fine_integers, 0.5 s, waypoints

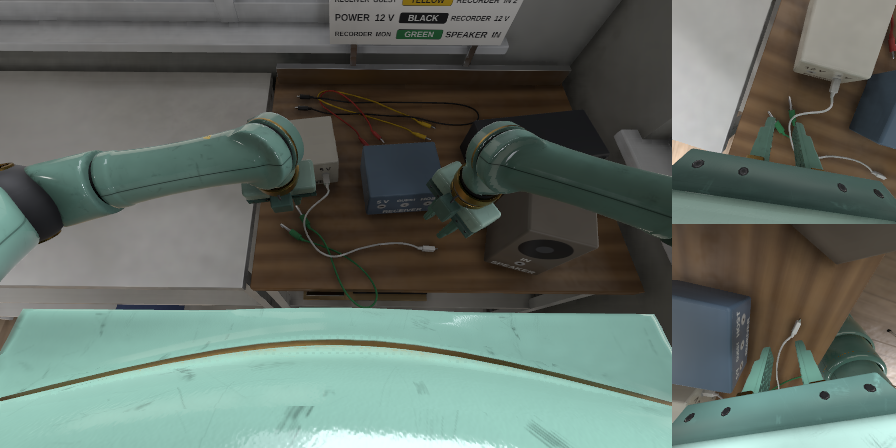R 351 -189 875, 1 12 -99, -86 -50 -7, 32. L 390 95 895, 22 3 -98, 15 -99 0, 26. Base. Head 0 66. Camera 107 0 1408, 41 0 -91, 1 -100 0
35135,-18941,87539,-26300,15136,798,3209,38963,9480,89477,-30973,-2329,-3414,2578,0,0,0,81,11460

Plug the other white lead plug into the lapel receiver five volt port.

32883,-20871,81757,-23590,19803,1049,3209,39056,9469,89454,-30968,-2421,-3394,2578,29,34,1,81,11460
